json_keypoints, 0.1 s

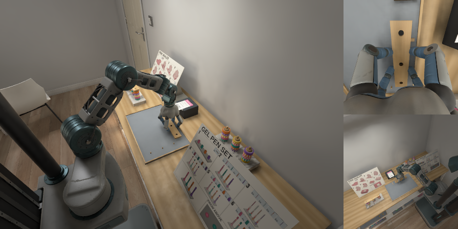R 524 313 36, 0 5 -100, 67 -74 -3, 59, tips 0 -38 158, 40 0 157, 0 41 158, -38 0 157. Base. Camera 217 -404 757, 31 71 -64, 89 -44 -5
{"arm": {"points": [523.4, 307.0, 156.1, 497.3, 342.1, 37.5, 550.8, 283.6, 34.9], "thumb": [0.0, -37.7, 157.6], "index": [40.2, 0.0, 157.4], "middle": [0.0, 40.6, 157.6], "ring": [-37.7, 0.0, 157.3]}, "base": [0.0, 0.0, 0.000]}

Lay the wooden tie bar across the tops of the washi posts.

{"arm": {"points": [525.0, 308.4, 193.7, 504.1, 333.7, 73.8, 547.6, 286.0, 73.6], "thumb": [0.0, -23.2, 153.2], "index": [20.2, 0.0, 151.3], "middle": [0.0, 19.5, 151.2], "ring": [-20.2, 0.0, 151.5]}}
